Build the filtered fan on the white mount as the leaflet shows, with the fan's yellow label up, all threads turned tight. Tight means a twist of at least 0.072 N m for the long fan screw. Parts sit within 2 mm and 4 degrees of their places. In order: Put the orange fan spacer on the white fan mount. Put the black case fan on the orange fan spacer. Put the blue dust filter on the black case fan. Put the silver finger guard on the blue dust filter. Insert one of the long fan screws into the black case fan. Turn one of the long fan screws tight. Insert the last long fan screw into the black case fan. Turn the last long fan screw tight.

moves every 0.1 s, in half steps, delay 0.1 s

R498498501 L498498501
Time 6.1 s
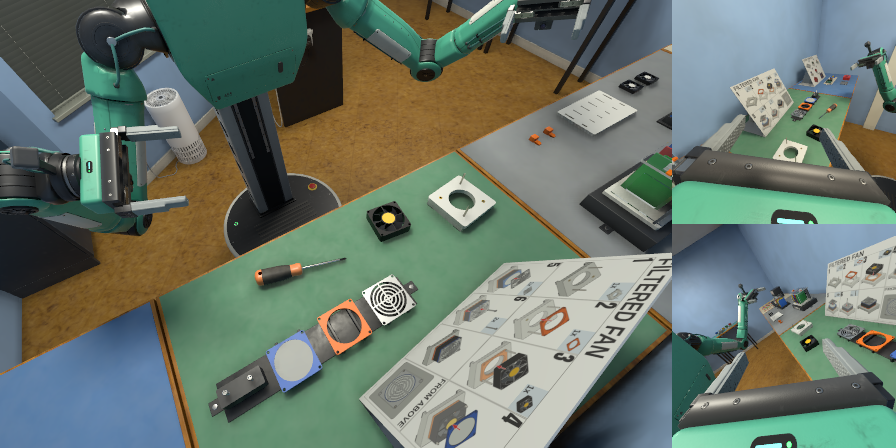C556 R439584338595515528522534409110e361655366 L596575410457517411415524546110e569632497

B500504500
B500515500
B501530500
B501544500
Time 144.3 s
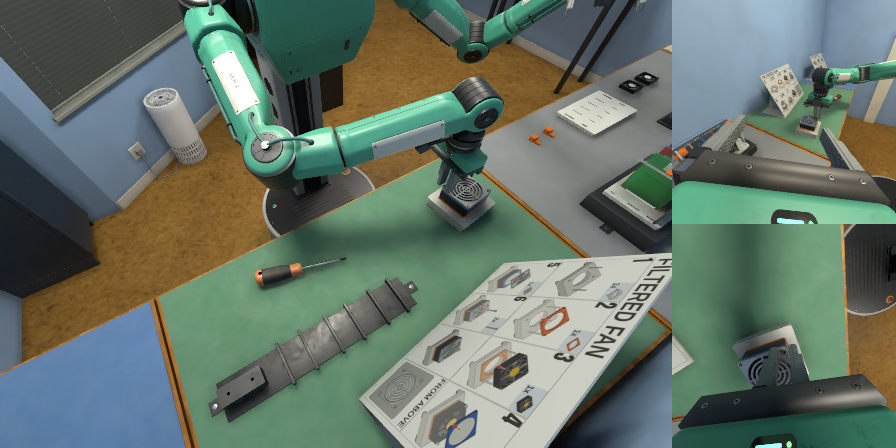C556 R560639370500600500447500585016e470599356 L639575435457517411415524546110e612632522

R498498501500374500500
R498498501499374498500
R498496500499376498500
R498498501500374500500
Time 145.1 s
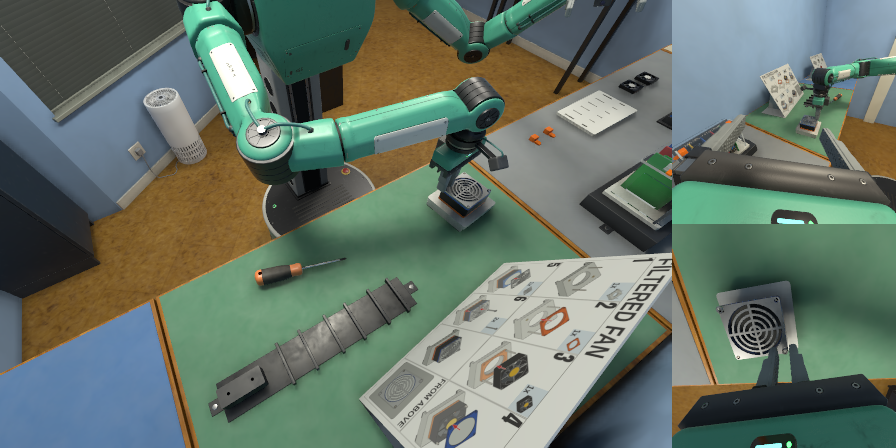C556 R561639369500600500428500430016e469591354 L639575435457517411415524546110e612632522

R498498500498374500500
R498498500500376500500
R496498499500376500500
R496498501500374498500
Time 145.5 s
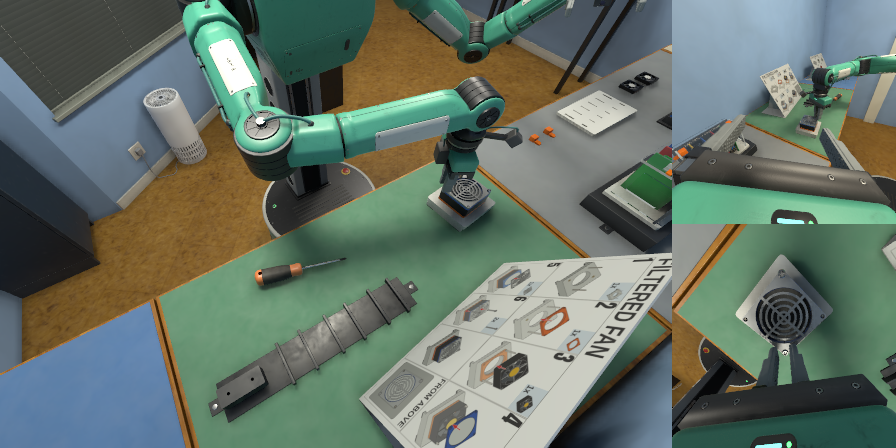C556 R561639369499600499510500400016e470588353 L639575435457517411415524546110e612632522

R498498501500374498500
R498498501500376500500
R498498501500376500500
R498498501500376500500e502496500
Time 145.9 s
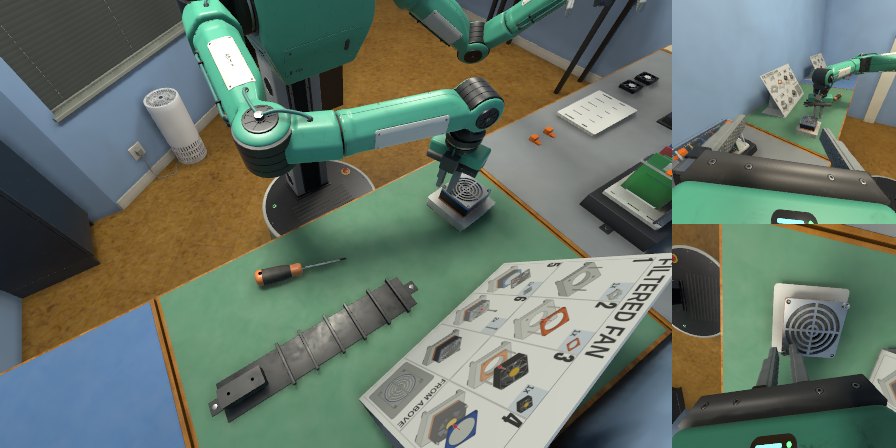C556 R561639369500600500584500446016e469585353 L639575435457517411415524546110e612632522

R496498499500376498500
R498498500500376498500
R498498501498374500500
R498498501498376500500
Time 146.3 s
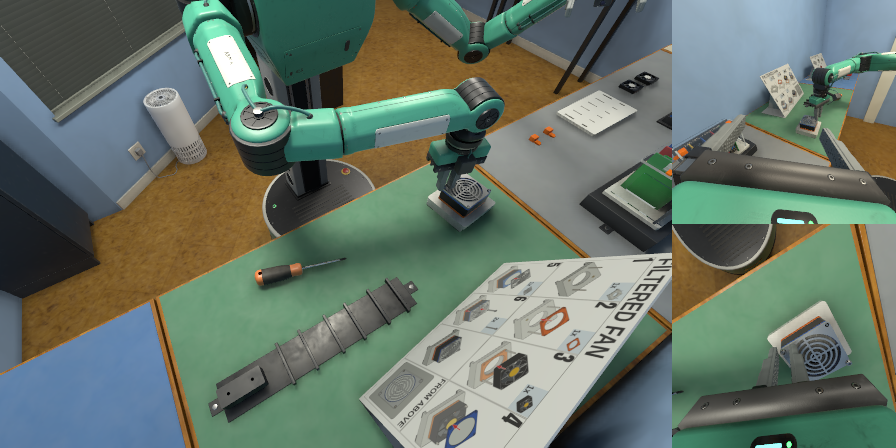C556 R561639369500600500595500532016e469583352 L639575435457517411415524546110e612632522

R498498501500376500500
R496498499500374500500
R498498501500382500484
R498498501500424500500
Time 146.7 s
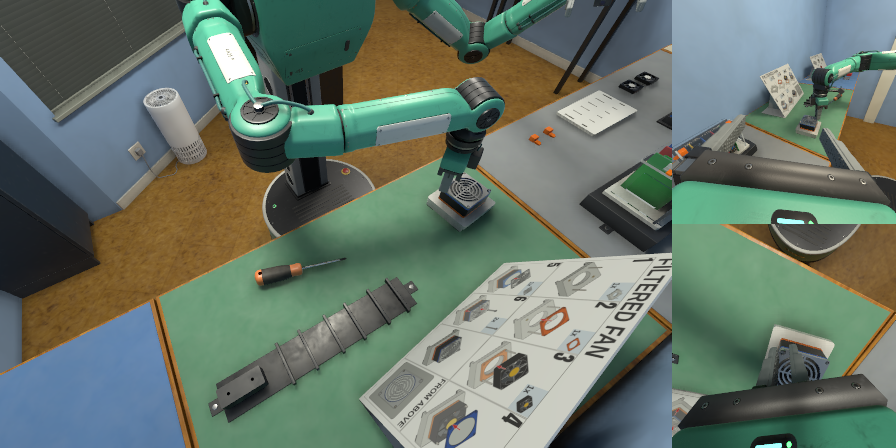C556 R561639369500600500534500594016e469582352 L639575435457517411415524546110e612632522

hold
R498498501
R498498501500508498500
R498498501500550498500
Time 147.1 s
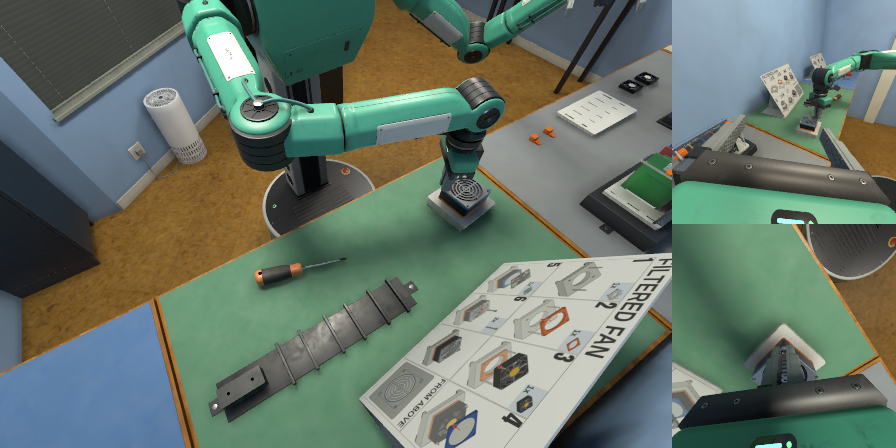C556 R560639369499600500501500600008e470581352 L639575435457517411415524546110e612632522

R498498501500596500500
R498498501500620500500
R498498501500624500500
R498498501500624500500
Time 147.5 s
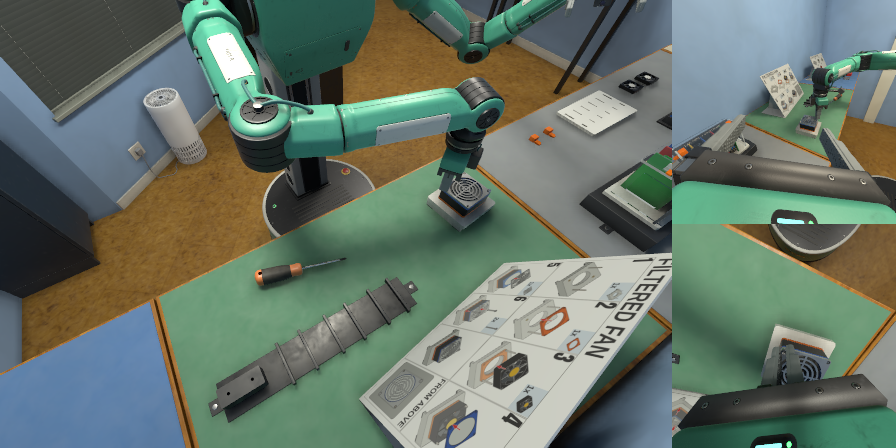C556 R560639369500600500554501584008e469582352 L639575435457517411415524546110e612632522

R498498501500624500500
R498498501500624500500e503520505
R498498501500626500500
R498498501500626498500
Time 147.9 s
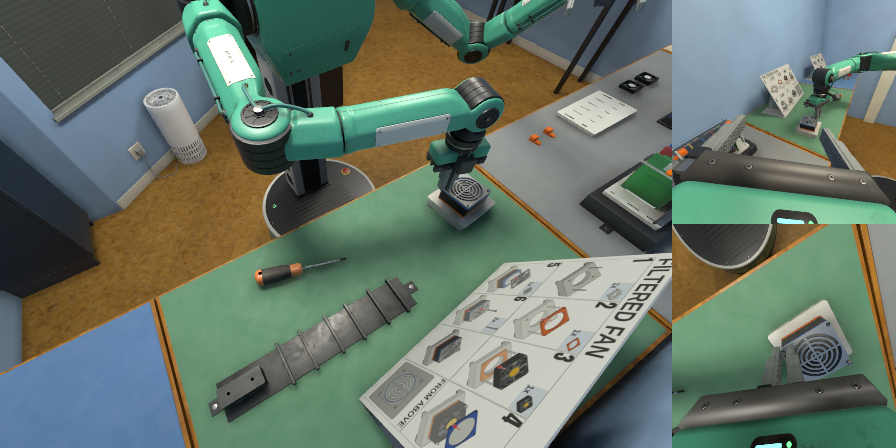C556 R560639369499600499599501510008e469584352 L639575435457517411415524546110e612632522

R498498500500626498500
R498498500500626500500
R500498500500624500500
R500498500500626500500
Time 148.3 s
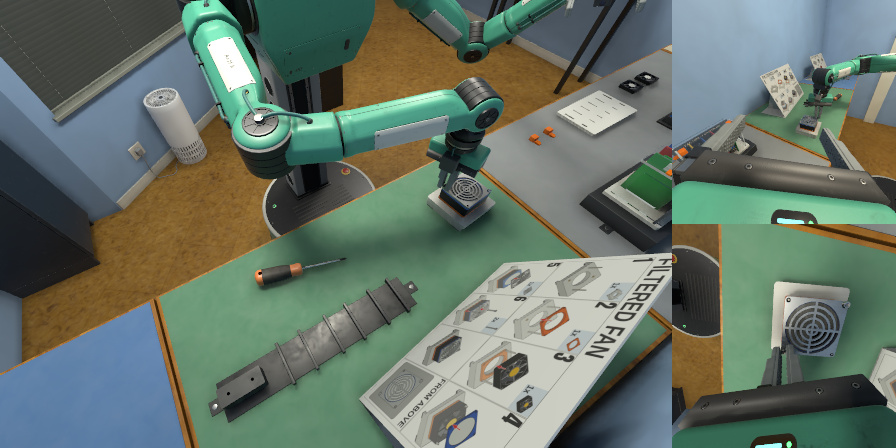C556 R560639369500600499570500428008e469587353 L639575435457517411415524546110e612632522

R500498500500626498500
R498498500500624498500
R498498500500624500500
R498498500500624500500
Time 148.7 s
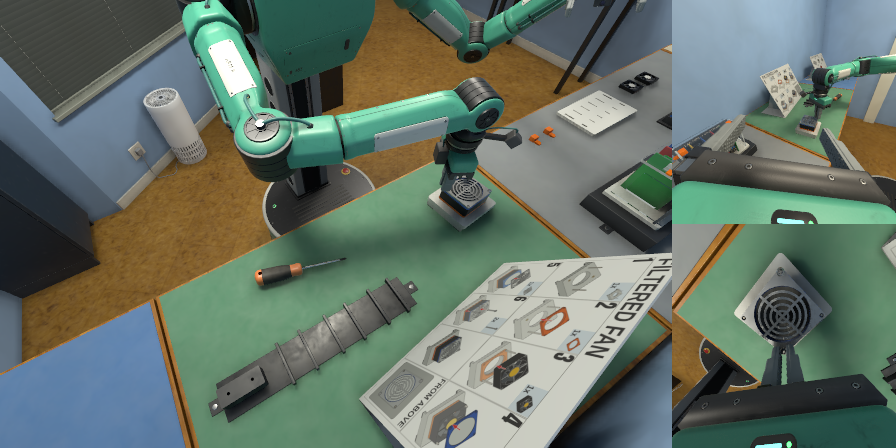C556 R560639369500600500487500401008e469589353 L639575435457517411415524546110e612632522

R498498500500624500500
R498498500500626500500
R498498501500624500500
R498498501500624500500
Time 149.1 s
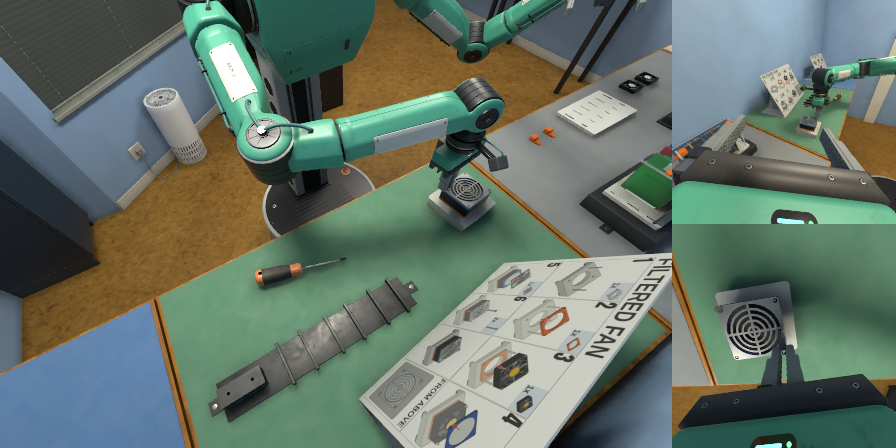C556 R561639369500600500414499448008e469593354 L639575435457517411415524546110e612632522

R496498501500626500500
R496498501500626500500
R496498501500624500500
R496498501502624500500
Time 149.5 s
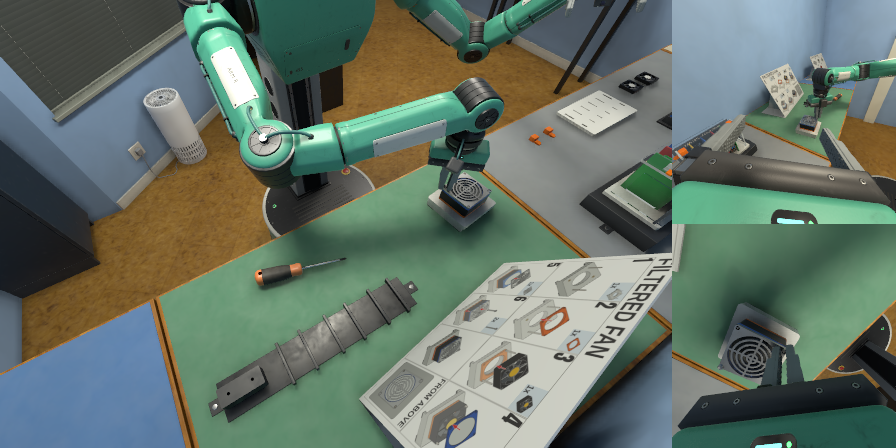C556 R561639369500600499406500535008e469596355 L639575435457517411415524546110e612632522

R496498501502616500500
R496498501502576500500
R498498501500530500510
R498498501500506500508
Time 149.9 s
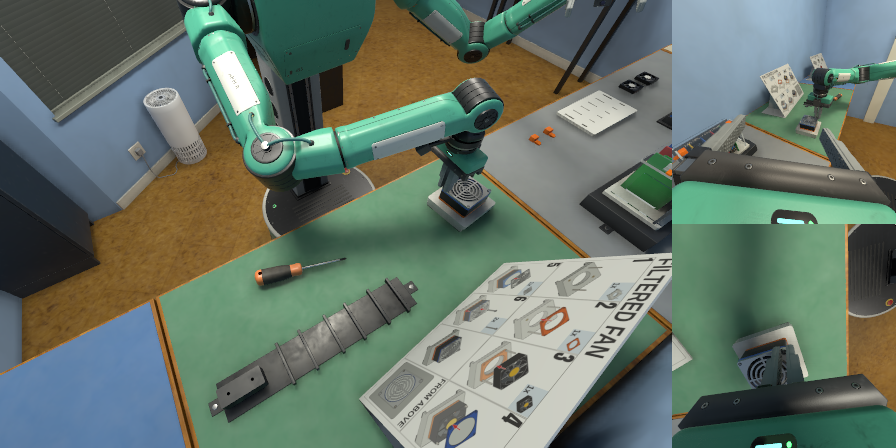C556 R561639369500600500456500590008e470600356 L639575435457517411415524546110e612632522

hold
hold
hold
hold
R496498501500450500500
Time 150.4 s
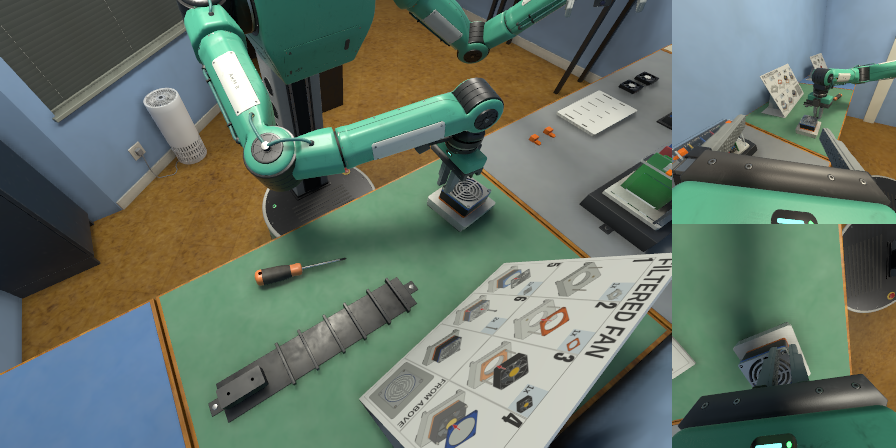C556 R561639369500600500458500591016e470600357 L639575435457517411415524546110e612632522

R496498501500400500500
R498498500498378500500
R498498501498378500500
R498498501500376500500
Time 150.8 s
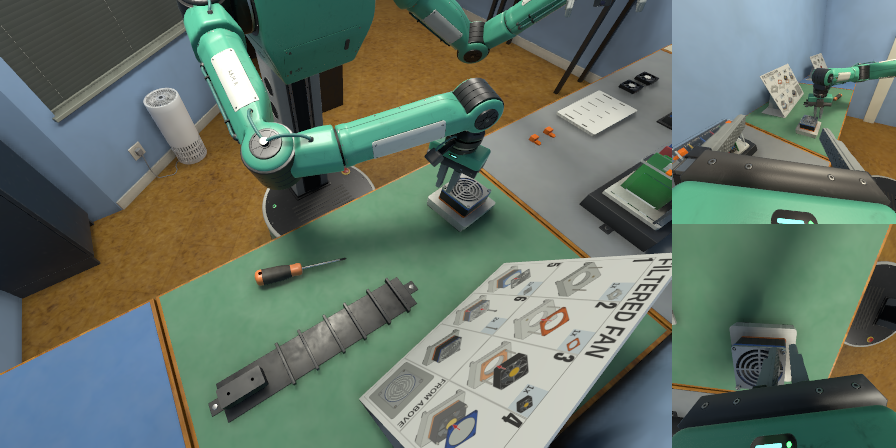C556 R560639369500600500417500555016e470597355 L639575435457517411415524546110e612632522

R498498501500374498500
R498498500500376498500
R498498501500376500500
R498498501498376500500e504490499
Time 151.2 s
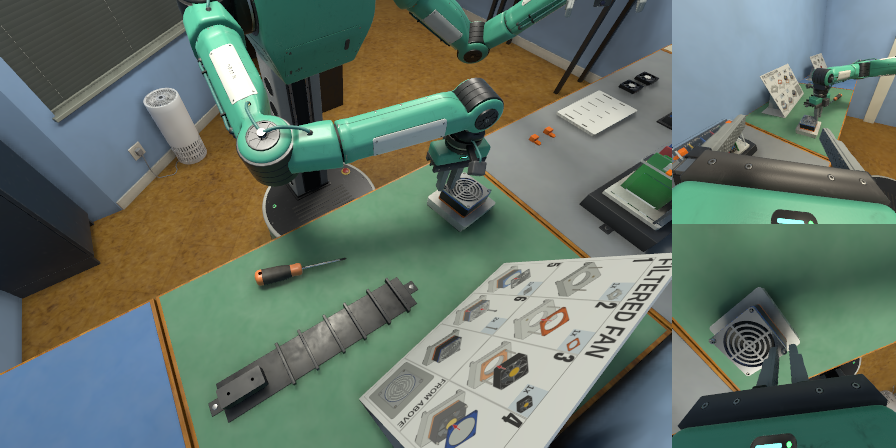C556 R560639369500600500405500470016e469593354 L639575435457517411415524546110e612632522

R498498501500376500500
R496498499500378500500
R498498500500378498500
R498498501500378498500
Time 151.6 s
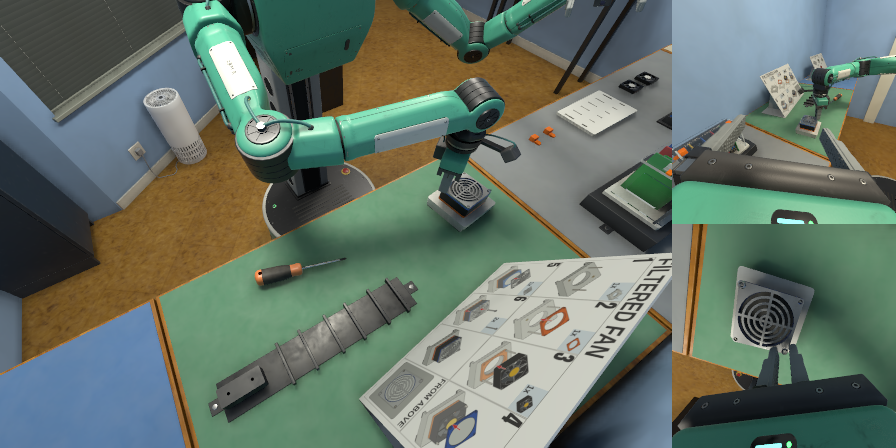C556 R560639369499600500464499407016e469590353 L639575435457517411415524546110e612632522

R498498501500376500500
R498498501498376500500
R498498500500376498500
R496498501500376498500
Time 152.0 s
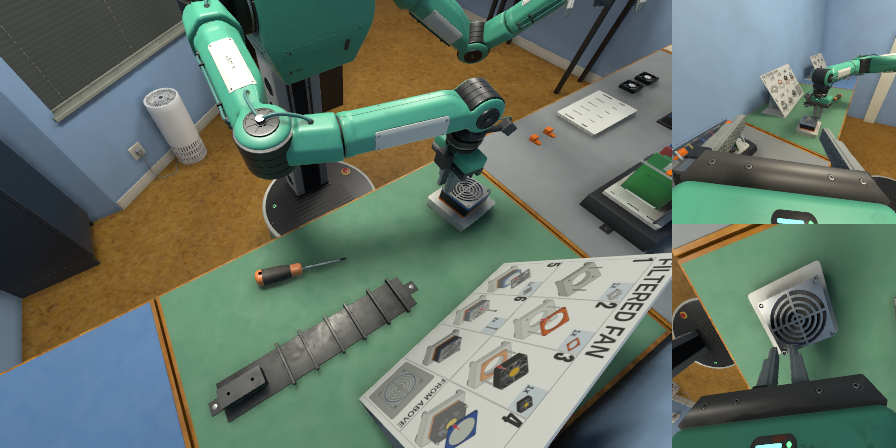C556 R561639369500600499549500413016e469586353 L639575435457517411415524546110e612632522

R496498499500378500500
R498498501498378500500
R500498502500376500500
R498498501500376500500
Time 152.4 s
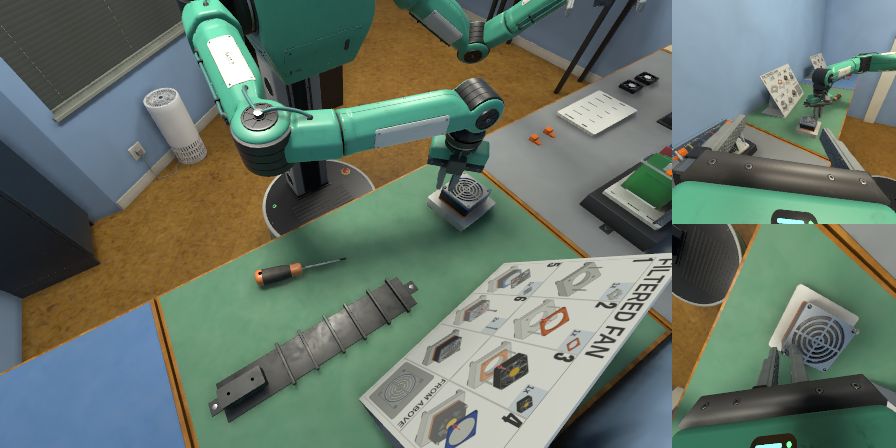C556 R560639369500600499599500483016e469584352 L639575435457517411415524546110e612632522

R496498501500378500500
R496498499500376500500
R498498500500384500484
R498498501500426498500
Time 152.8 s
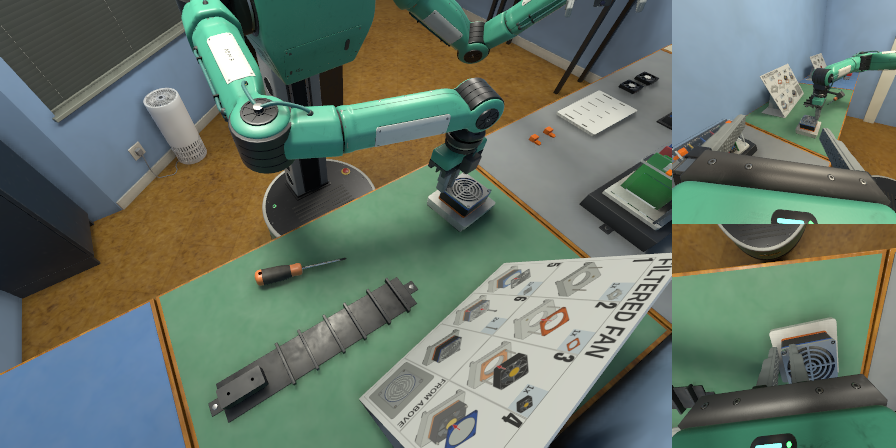C556 R560639369500600500575501566016e469582352 L639575435457517411415524546110e612632522

R498498501500472498500
hold
R498498501500508500500
R498498501500550500500e505512503
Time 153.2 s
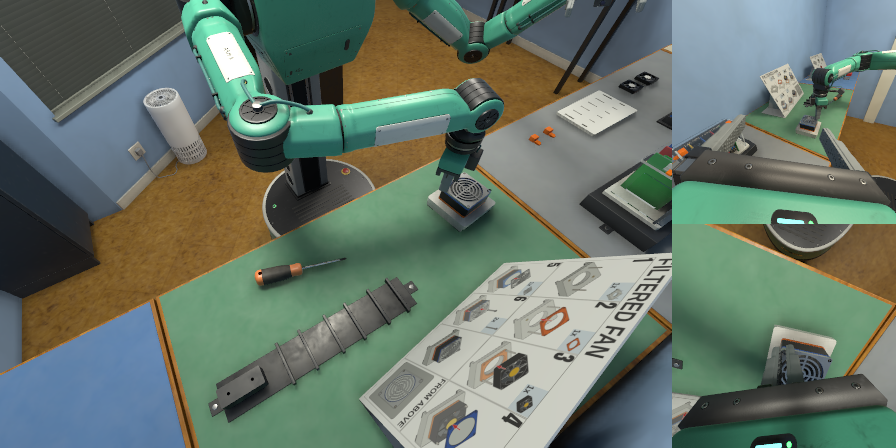C556 R560639369500600500550500587008e469581352 L639575435457517411415524546110e612632522

R498498501500594500500
R498498501500618500500
R498498501500624500500
R498498501500624500500
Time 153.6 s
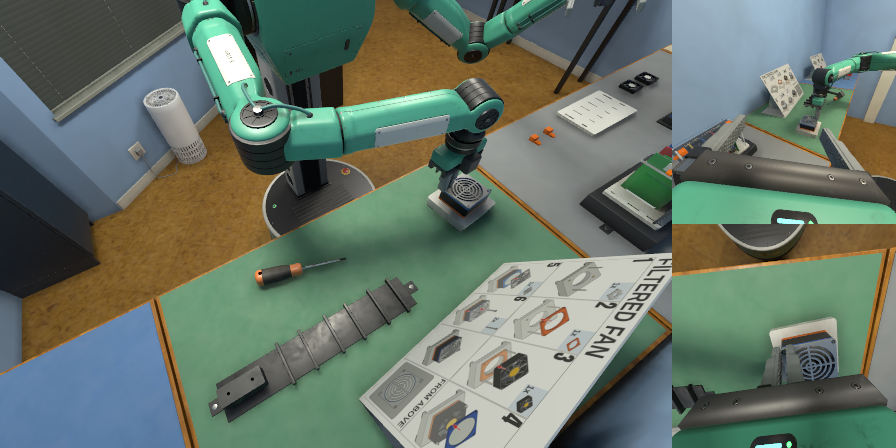C556 R560639369500600499588500547008e469583352 L639575435457517411415524546110e612632522

R498498501500624500500
R498498501500624498500
R498498501500624498500
R498498501500622500500
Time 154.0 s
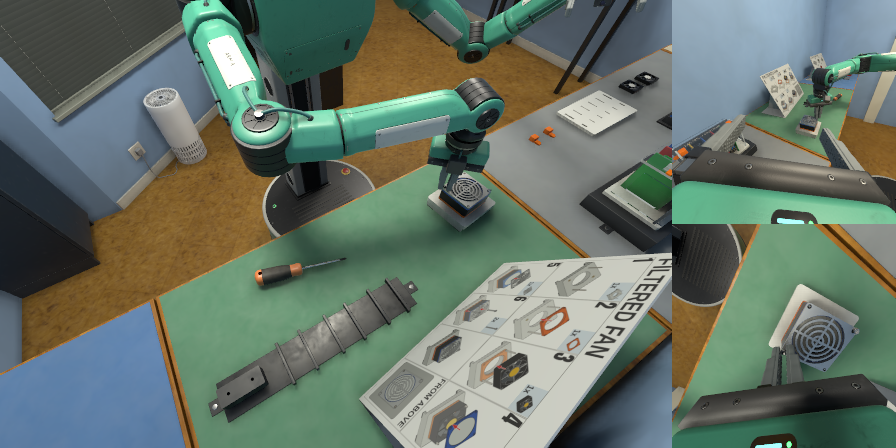C556 R560639369500600499592500461008e469585353 L639575435457517411415524546110e612632522

R498498501502622500500
R498498501500624498500
R496498499500624500500
R496498499500622500500
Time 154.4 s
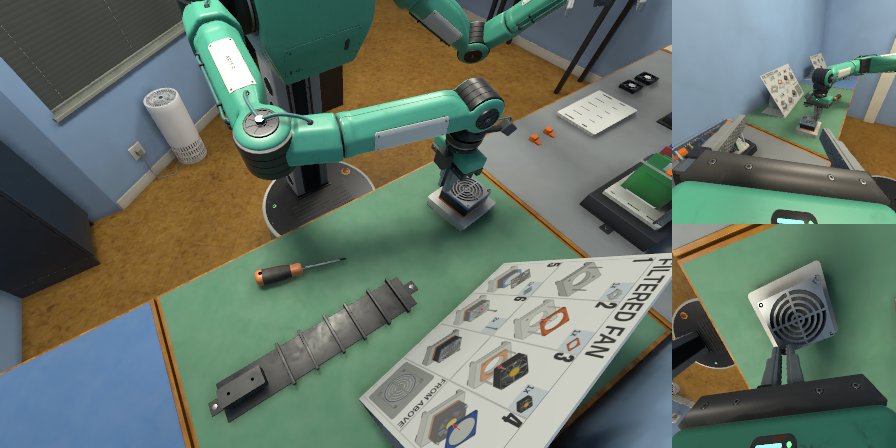C556 R560639369500600499528499404008e469587353 L639575435457517411415524546110e612632522

R498498500500624500500
R498498500500624500500
R496498499500624500500
R496498499500624500500
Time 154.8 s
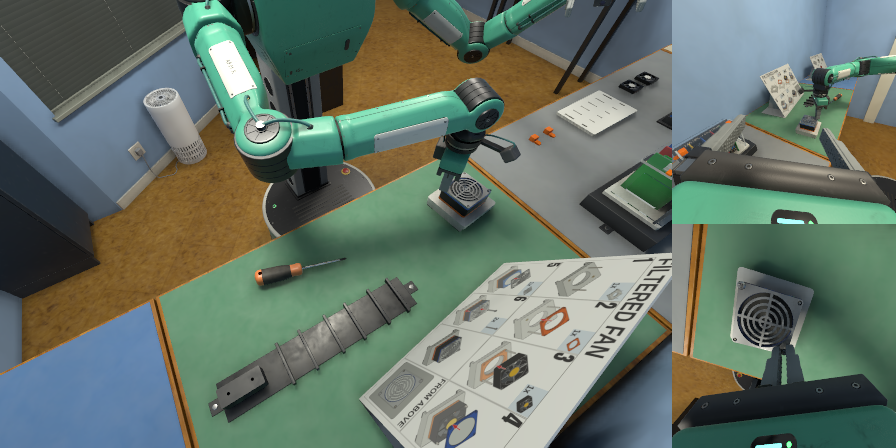C556 R561639369500600500444500417008e469590353 L639575435457517411415524546110e612632522

R496498499500624500500
R496498501500626500500e504524507
R496498501500626500500
R498498501502624500500
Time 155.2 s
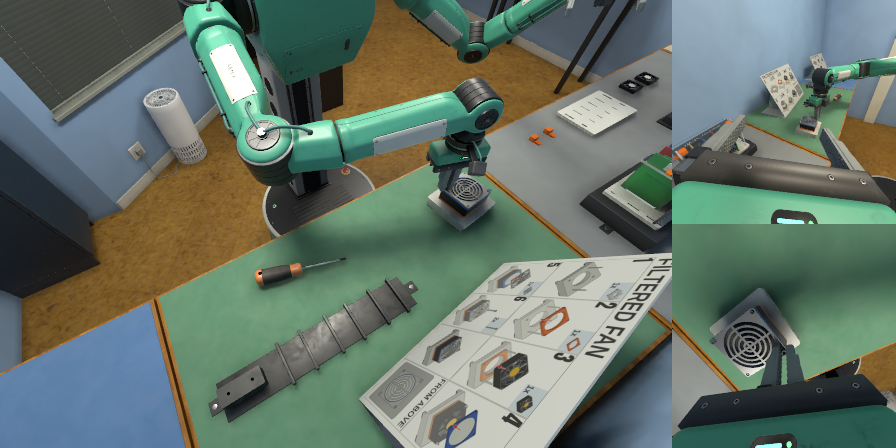C556 R560639369500600499400500492008e469594354 L639575435457517411415524546110e612632522

R498498501502624500500
R498498501500624500500
R498498501500616500500
R500498502500576500500
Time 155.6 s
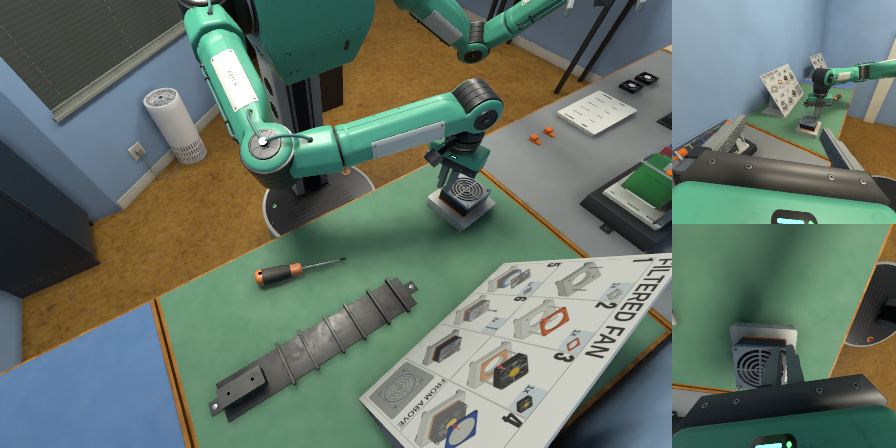C556 R560639369500600500430500572008e469598355 L639575435457517411415524546110e612632522

R498498500500530500516
R498498500
hold
hold
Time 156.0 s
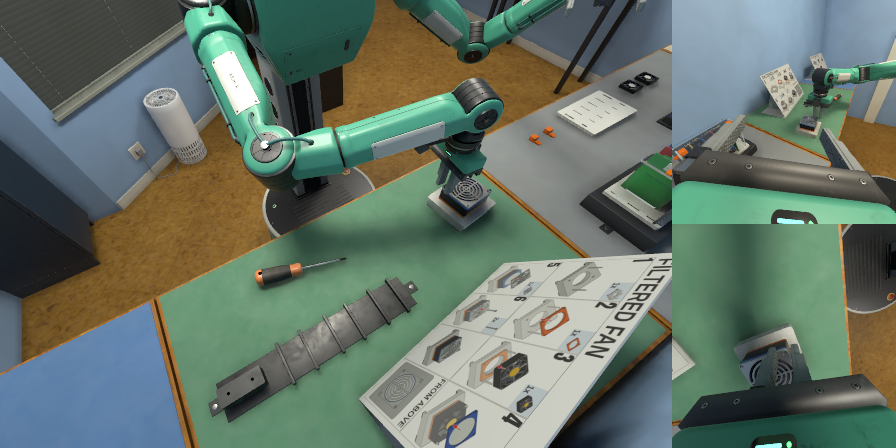C556 R560639369500600500458500591024e470600356 L639575435457517411415524546110e612632522

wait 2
R498484501
R498466501500500500540
R498444501500500500540
R498428501500500500540
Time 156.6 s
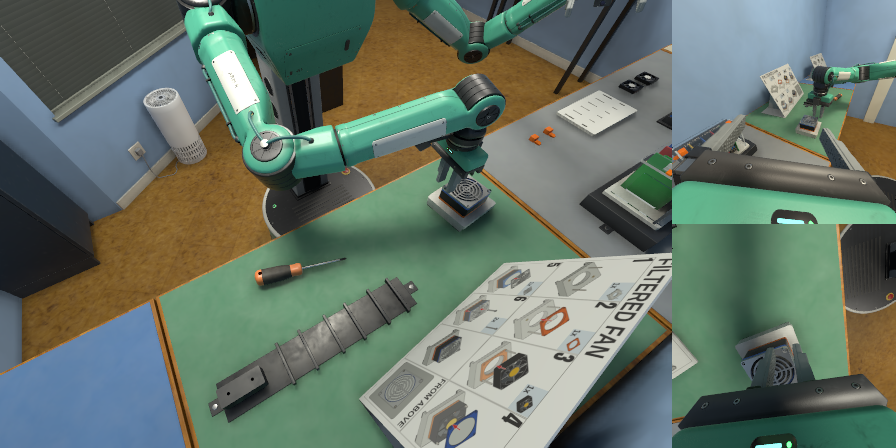C556 R560636369500600499458500591036e470598356 L639575435457517411415524546110e612632522

R498414501500500500540e510446492
R498406501500498500533e505416487
R498410501e502398486
R498422501e499398489
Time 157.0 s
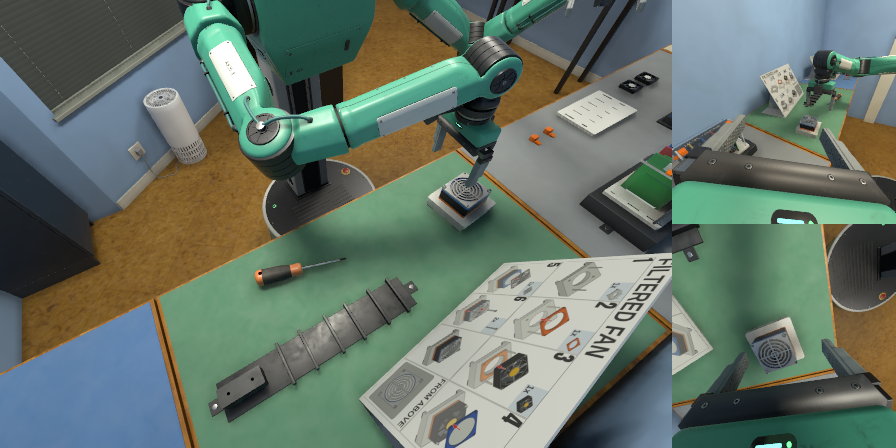C556 R561620369500600499458500591110e472587354 L639575435457517411415524546110e612632522

R498444501e499428496 Le500500498
R496462499e502456500
R496480501e502482500
R496496501e502496500 Le500502498
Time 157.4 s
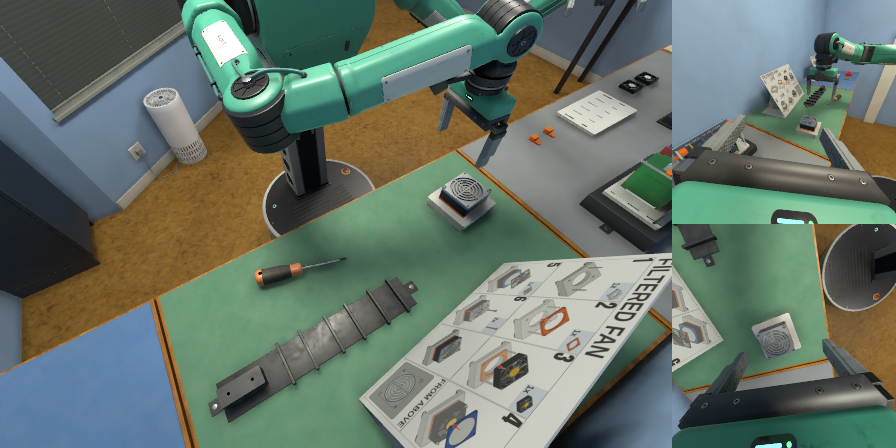C556 R561607369500600499458500591110e471570352 L639575435457517411415524546110e612632522

hold
hold
hold
hold
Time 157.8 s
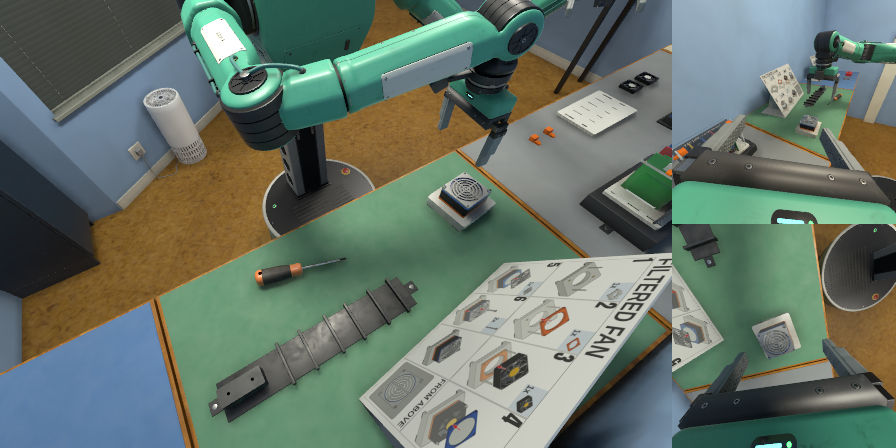C556 R560607369500600500458500591110e471570352 L639575435457517411415524546110e612632522

hold
hold
hold
hold
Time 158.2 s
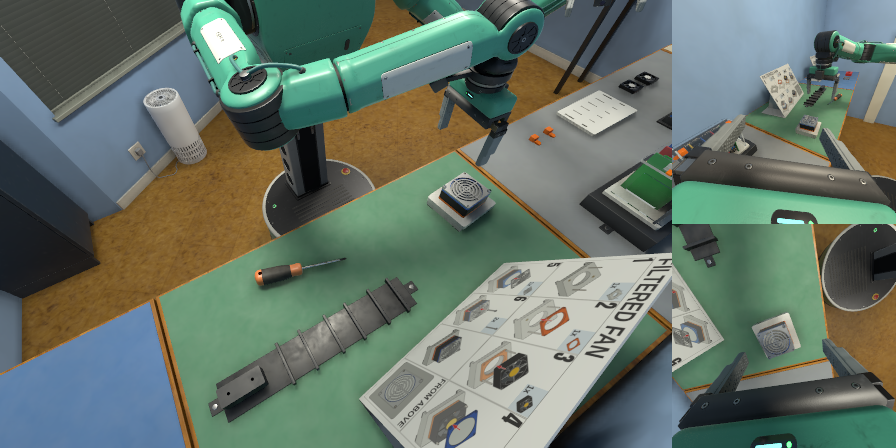C556 R560607369500600500458500591110e471570352 L639575435457517411415524546110e612632522

hold
hold
hold
hold
